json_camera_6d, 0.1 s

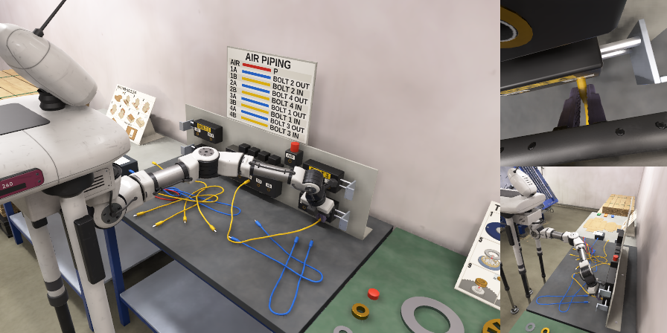R 266 192 1361, 27 64 72, 75 33 -57, 12. Base. Camera 1705, 4 -89 -46
{"arm": {"position": [0.266, 0.192, 1.361], "rotation": [0.606, -0.695, 0.387, 0.748, 0.334, -0.573], "gripper": 0.012}, "base": [0.000, 0.000, 0.000]}

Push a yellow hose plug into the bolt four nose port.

{"arm": {"position": [0.265, 0.191, 1.362], "rotation": [0.606, -0.695, 0.387, 0.748, 0.334, -0.573], "gripper": 0.027}, "base": [0.000, 0.000, 0.000]}
